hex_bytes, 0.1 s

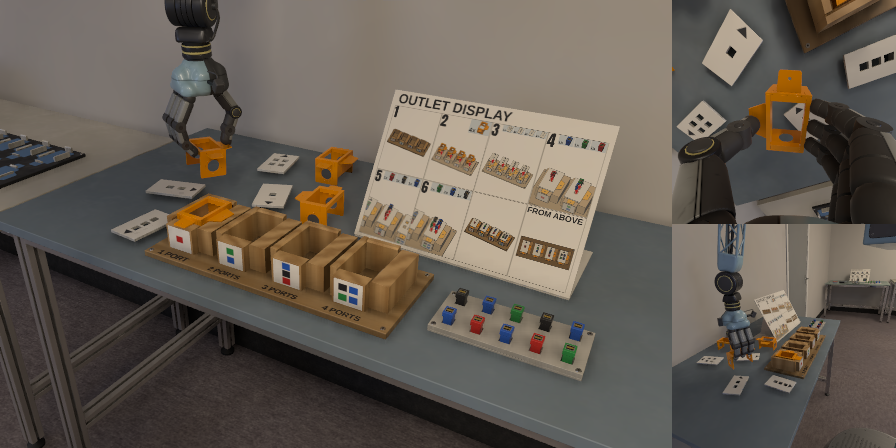R -278 442 1261, 1 100 1, -85 2 -53, 63, tips 0 -45 176, 30 41 178, 0 41 178, -30 41 178. Camera 577, 1 46 89, 100 -1 0

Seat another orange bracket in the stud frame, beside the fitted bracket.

95A7F97B17E980593AAF2800800800800800800800800800800800800
